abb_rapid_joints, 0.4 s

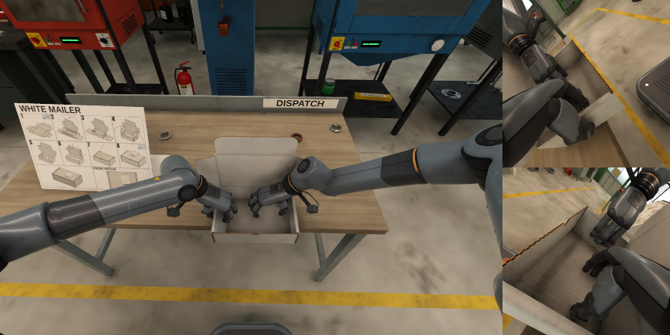R joints 75 50 -118 88 -21 21 82, 477 -57 818, 1 1 -100, 2 100 1, 65, tips 17 5 123, 27 85 125, 6 88 124, -16 88 121. L joints 36 57 -61 114 74 -54 -35, 448 102 841, 2 12 -99, 0 99 12, 19, tips 17 -31 121, 25 -66 123, 6 -68 123, -14 -67 121. Torso joints 715. Base. Head 0 50. Camera 121 -1 1466, 65 0 -76, 0 -100 0
T_ROB_R: MoveAbsJ [75.2,50.1,-118.1,88.4,-20.6,20.5,81.6], vmax, fine, tool0;
T_ROB_R: g_MoveTo 65.4;
T_ROB_R: Set_thumb [17.1,4.9,123.3];
T_ROB_R: Set_index [27.1,85.3,124.7];
T_ROB_R: Set_middle [5.6,88.2,124.3];
T_ROB_R: Set_ring [-16.3,88.2,121.2];
T_ROB_L: MoveAbsJ [36.0,57.0,-61.4,114.3,74.5,-54.1,-34.9], vmax, fine, tool0;
T_ROB_L: g_MoveTo 19.3;
T_ROB_L: Set_thumb [16.7,-31.2,121.4];
T_ROB_L: Set_index [25.3,-66.1,123.4];
T_ROB_L: Set_middle [5.6,-67.9,123.1];
T_ROB_L: Set_ring [-14.4,-67.0,121.2];
Set_torso [714.8];
Set_base [0.0,0.0,0.0];
Set_head [0.0,50.0];

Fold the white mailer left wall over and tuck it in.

T_ROB_R: MoveAbsJ [73.9,49.3,-117.9,87.0,-20.6,20.7,80.5], vmax, fine, tool0;
T_ROB_R: g_MoveTo 64.3;
T_ROB_R: Set_thumb [16.7,6.8,123.7];
T_ROB_R: Set_index [27.1,87.4,124.5];
T_ROB_R: Set_middle [5.6,87.9,124.3];
T_ROB_R: Set_ring [-16.2,87.8,121.2];
T_ROB_L: MoveAbsJ [32.0,58.9,-57.4,112.0,85.6,-48.9,-46.7], vmax, fine, tool0;
T_ROB_L: g_MoveTo 2.6;
T_ROB_L: Set_thumb [19.7,-52.1,114.3];
T_ROB_L: Set_index [24.3,-54.2,120.4];
T_ROB_L: Set_middle [5.6,-63.0,122.1];
T_ROB_L: Set_ring [-14.4,-62.3,120.2];
Set_torso [713.2];
